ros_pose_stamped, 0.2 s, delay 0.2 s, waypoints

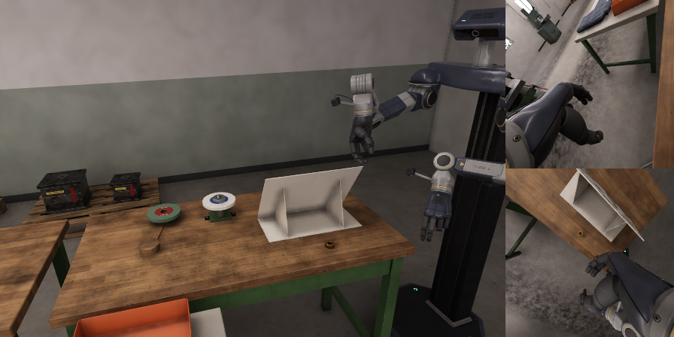R 571 91 398, 3 76 -65, -2 -65 -76, 44, tips 15 17 124, 24 77 125, 7 76 125, -10 40 66, -22 38 59. L 403 232 150, -1 0 -100, -76 -65 1, 66, tips 15 -6 124, 24 -87 125, 6 -87 125, -9 -40 66, -21 -39 59. Base. Camera 1235 949 782, -27 -88 -38, -95 31 -3
right_pose: {position: {x: 0.5711, y: 0.0912, z: 0.3977}, orientation: {x: -0.907, y: 0.016, z: -0.007, w: 0.421}}
right_gripper: {position: 0.0443}
right_thumb: {thumb_x: 0.0147, thumb_y: 0.0171, thumb_z: 0.1242}
right_index: {index_x: 0.0238, index_y: 0.0765, index_z: 0.1252}
right_middle: {middle_x: 0.0065, middle_y: 0.0762, middle_z: 0.1252}
right_ring: {ring_x: -0.0098, ring_y: 0.0401, ring_z: 0.0658}
right_little: {little_x: -0.0216, little_y: 0.0385, little_z: 0.0591}
left_pose: {position: {x: 0.4030, y: 0.2320, z: 0.1504}, orientation: {x: 0.908, y: -0.420, z: -0.003, w: 0.002}}
left_gripper: {position: 0.0656}
left_thumb: {thumb_x: 0.0146, thumb_y: -0.0065, thumb_z: 0.1244}
left_index: {index_x: 0.0236, index_y: -0.0873, index_z: 0.1252}
left_middle: {middle_x: 0.0062, middle_y: -0.0869, middle_z: 0.1253}
left_ring: {ring_x: -0.0094, ring_y: -0.0400, ring_z: 0.0657}
left_little: {little_x: -0.0212, little_y: -0.0389, little_z: 0.0592}
base: {forward: 0.0000, left: 0.0000, turn_left: 0.000}

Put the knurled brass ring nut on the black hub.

right_pose: {position: {x: 0.5712, y: 0.0906, z: 0.3976}, orientation: {x: -0.907, y: 0.016, z: -0.007, w: 0.421}}
right_gripper: {position: 0.0441}
right_thumb: {thumb_x: 0.0147, thumb_y: 0.0170, thumb_z: 0.1241}
right_index: {index_x: 0.0238, index_y: 0.0766, index_z: 0.1252}
right_middle: {middle_x: 0.0066, middle_y: 0.0761, middle_z: 0.1253}
right_ring: {ring_x: -0.0098, ring_y: 0.0400, ring_z: 0.0658}
right_little: {little_x: -0.0214, little_y: 0.0385, little_z: 0.0592}
left_pose: {position: {x: 0.4031, y: 0.2316, z: 0.1504}, orientation: {x: 0.907, y: -0.421, z: -0.002, w: 0.004}}
left_gripper: {position: 0.0659}
left_thumb: {thumb_x: 0.0147, thumb_y: -0.0063, thumb_z: 0.1244}
left_index: {index_x: 0.0236, index_y: -0.0875, index_z: 0.1252}
left_middle: {middle_x: 0.0062, middle_y: -0.0871, middle_z: 0.1253}
left_ring: {ring_x: -0.0094, ring_y: -0.0402, ring_z: 0.0658}
left_little: {little_x: -0.0208, little_y: -0.0389, little_z: 0.0586}
base: {forward: 0.0093, left: 0.0317, turn_left: -0.021}
